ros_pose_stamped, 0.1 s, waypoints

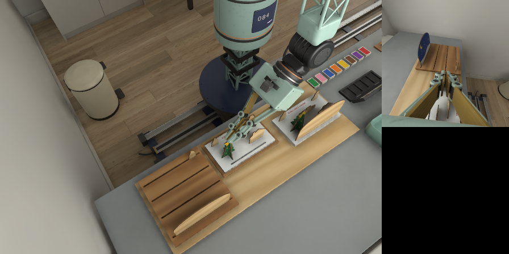R 556 -488 148, 0 -71 -70, -100 0 0, 2. Camera 895 -783 965, -47 21 -86, 54 84 -8
pose: {position: {x: 0.5565, y: -0.4883, z: 0.1477}, orientation: {x: 0.650, y: -0.653, z: 0.273, w: 0.275}}
gripper: {position: 0.0020}

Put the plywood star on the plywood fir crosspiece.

pose: {position: {x: 0.5568, y: -0.4886, z: 0.1456}, orientation: {x: 0.654, y: -0.650, z: 0.273, w: 0.274}}
gripper: {position: 0.0000}
